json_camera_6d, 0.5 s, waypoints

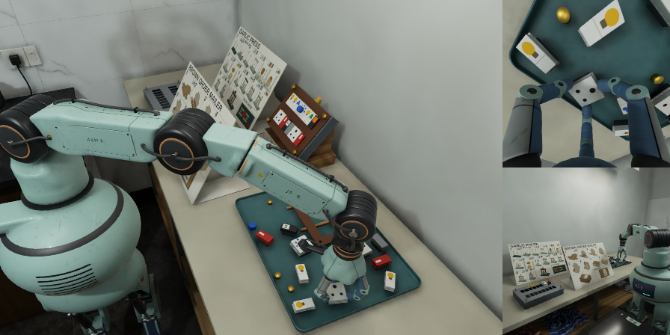R 196 283 841, 0 77 64, 82 -37 44, 44, tips 0 -31 146, 24 13 145, -27 17 146. Base. Camera 792, 0 -77 -64
{"arm": {"position": [0.196, 0.283, 0.841], "rotation": [-0.569, -0.528, 0.630, 0.822, -0.366, 0.436], "gripper": 0.044, "thumb": [0.000, -0.031, 0.146], "index": [0.024, 0.013, 0.145], "middle": [-0.027, 0.017, 0.146]}, "base": [0.000, 0.000, 0.000]}

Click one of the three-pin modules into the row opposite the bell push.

{"arm": {"position": [0.194, 0.268, 0.830], "rotation": [-0.570, -0.528, 0.630, 0.822, -0.366, 0.436], "gripper": 0.029, "thumb": [0.000, -0.017, 0.141], "index": [0.012, 0.007, 0.140], "middle": [-0.011, 0.005, 0.139]}, "base": [0.000, 0.000, 0.000]}
